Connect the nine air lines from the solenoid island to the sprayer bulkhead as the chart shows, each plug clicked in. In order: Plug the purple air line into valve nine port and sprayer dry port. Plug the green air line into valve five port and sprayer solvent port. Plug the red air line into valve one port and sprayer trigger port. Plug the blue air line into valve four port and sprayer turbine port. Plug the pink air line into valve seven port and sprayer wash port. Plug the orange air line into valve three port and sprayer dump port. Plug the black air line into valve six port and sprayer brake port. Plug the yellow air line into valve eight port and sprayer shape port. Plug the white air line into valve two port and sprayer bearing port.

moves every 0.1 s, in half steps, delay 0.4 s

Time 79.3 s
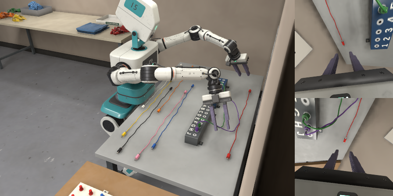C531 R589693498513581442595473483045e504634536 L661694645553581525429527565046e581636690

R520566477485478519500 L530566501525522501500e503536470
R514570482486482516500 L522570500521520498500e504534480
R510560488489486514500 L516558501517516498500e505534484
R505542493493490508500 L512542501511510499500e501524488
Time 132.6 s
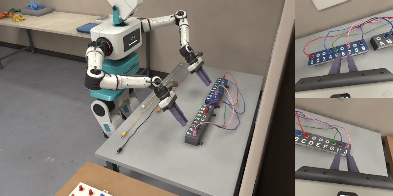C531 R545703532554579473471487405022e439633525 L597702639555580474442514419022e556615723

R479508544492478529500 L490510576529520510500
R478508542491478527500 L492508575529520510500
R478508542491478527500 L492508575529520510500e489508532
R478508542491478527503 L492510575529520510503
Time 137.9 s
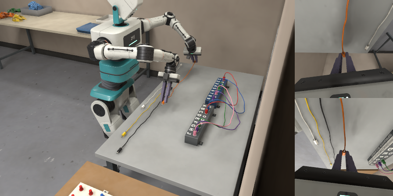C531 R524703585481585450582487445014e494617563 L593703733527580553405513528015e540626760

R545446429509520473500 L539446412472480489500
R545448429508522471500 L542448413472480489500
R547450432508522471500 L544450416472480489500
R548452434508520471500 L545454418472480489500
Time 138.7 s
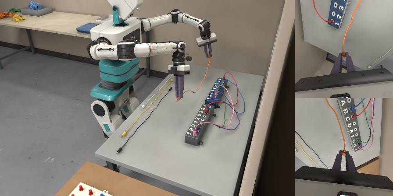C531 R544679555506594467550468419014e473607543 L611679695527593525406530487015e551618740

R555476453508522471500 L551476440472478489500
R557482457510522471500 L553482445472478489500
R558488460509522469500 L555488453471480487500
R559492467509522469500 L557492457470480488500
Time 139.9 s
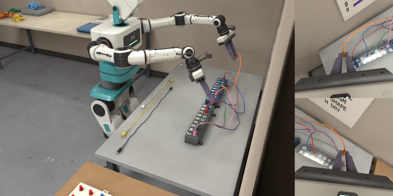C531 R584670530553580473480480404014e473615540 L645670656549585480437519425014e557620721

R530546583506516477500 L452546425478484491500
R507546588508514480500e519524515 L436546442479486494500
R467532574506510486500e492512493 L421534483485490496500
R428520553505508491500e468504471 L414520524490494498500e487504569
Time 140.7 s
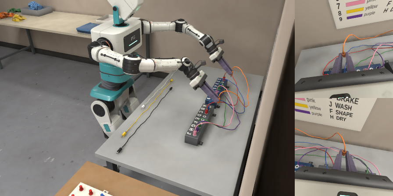C531 R588685557569564466456499410014e478626543 L627685637563571469455500410014e556631728

R490570462e485530492 L524572531
R503558479e501522502 L519558511
R505538491 L509536500
R503522496 L504522500
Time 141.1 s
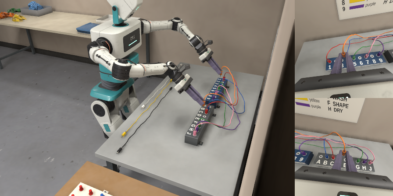C531 R573694554569564466456500410014e467630535 L620694651563571468455500411014e551635742

R502510499 L503508501
R500504500 L500504500
L500502500
hold
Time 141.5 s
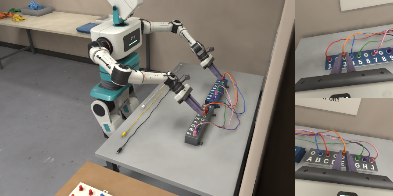C531 R574704551569564466456500410014e468634535 L623704652563571469456500410014e552638740

hold
hold
R500504500 L500506500499500498500
R500510500 L502510499
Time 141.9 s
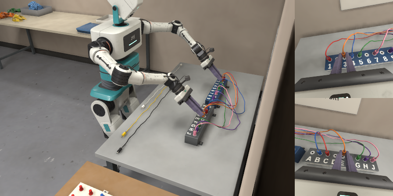C531 R574704551569564466456500410014e468635535 L623704652563571469456500410014e552638740

R500512500502500499500 L502510499
R500510500 L500510500
R500508500 L498510501
R500508500 L500508500
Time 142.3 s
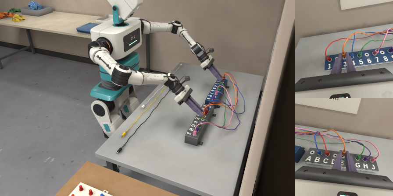C531 R574705551569564466456500410014e468635536 L623705652564570468456500410014e551639740

R500508500 L501508502
R500510500 L500510500
R499514498 L500514500
R499518498 L500518500
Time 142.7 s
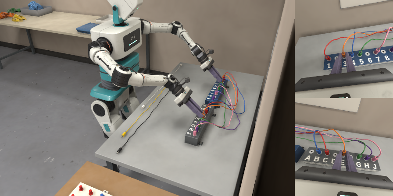C531 R574707551569564466456500410014e468637536 L623707652564570468456500410014e551640740

R499522498 L500522500
R499522498 L500522500
R499528498 L502528499e503504492
R499532498 L502532499e503504492
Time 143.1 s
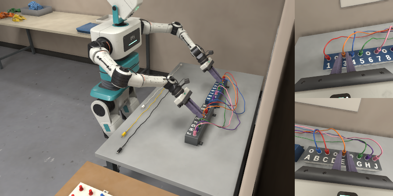C531 R574709551570563467456501410014e468638536 L623709652564570468456500410014e551641740

R501530497 L502528499e502504495
hold
R499520498 L500520500
R499512498e505490502 L500512500
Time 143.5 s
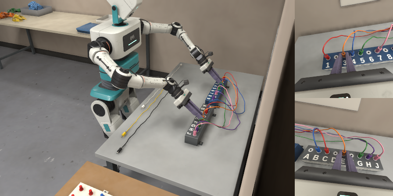C531 R574710551570562466456501410014e468640536 L623710652565569468456500410015e551642739

R499504498e502486499 L500504500
R499498498 L500498500
hold
R499496498
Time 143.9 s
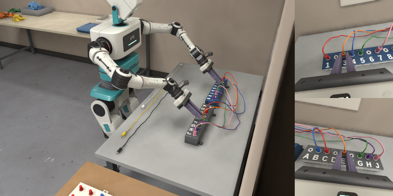C531 R574710551570563466456501410014e468639536 L623710652564569468456500410014e551641739

hold
hold
hold
L500496500
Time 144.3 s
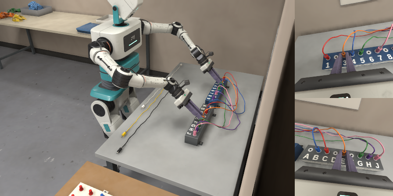C531 R574710551569564467456501410014e468638536 L624710652564570468456500410014e552641739

hold
hold
R500498500500500500500
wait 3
R498500501499500498514 L500496500499500498514
R498500501499500498508 L500496500499500498508
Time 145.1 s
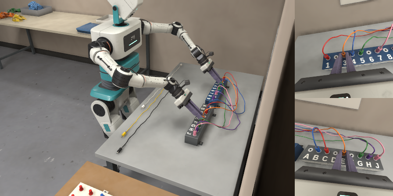C531 R574710551569565467456501410014e468638536 L624710652563571468456500410014e552641739

R500500500500500500500
L500496500500500500500
hold
R498502501
R493494504 L493498504
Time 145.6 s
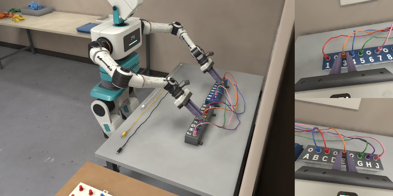C531 R574710551569564467456501410029e468638536 L624709652564570468456500410028e552641739

R478478509 L480480510
R460468513497498504500 L464466513503502501500
R442468508495494512500 L448466517511508504500
R432478498494488519500e463458478 L440476514519514506500
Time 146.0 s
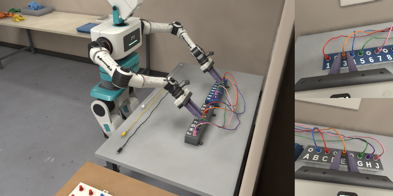C531 R573709551569564467456501410022e468638536 L623709652564570468455500410022e551640740

R430492485493484526500 L442490508524518508500
R433502477492480529503 L446500504527520509503
R437504475490480529500 L448504503528520511500
R439506474490480529500 L450506502528520511500
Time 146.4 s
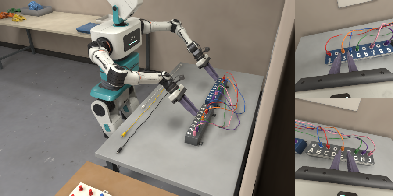C531 R561703553566568468461494408022e461631531 L613702656560574470450505413022e549636746

R439508474491480531500 L454506502527520509500e513478476
R440508474491482531500 L454508502529520508500e514478473
R440508474490482529500 L454508502529518510500e515486471
R440506474490480529500 L453508500528518511500
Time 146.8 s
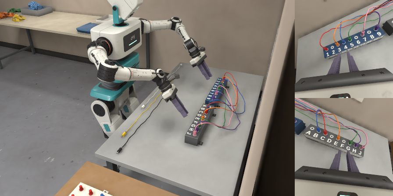C531 R547703547554579472478481404025e451624528 L601703657551583478437518425025e551633744

R439508472490480529500e479482497 L454508502527520509500
R443508470490482529503 L456508501527520509503
R440508469490482529500 L456508501528520511500
R440508469490482529500 L456508501528520511500
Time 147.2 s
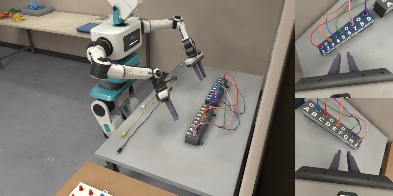C531 R532705541538588472501470405025e444621526 L589705657541591491423529442025e553629737

R443506470490482529500 L456508501527518509500
R441508471490482529504 L457508503527518509500
R443508470491480527500 L457508503527520509500
R442506468492480529500e483508497 L457508503527520509500
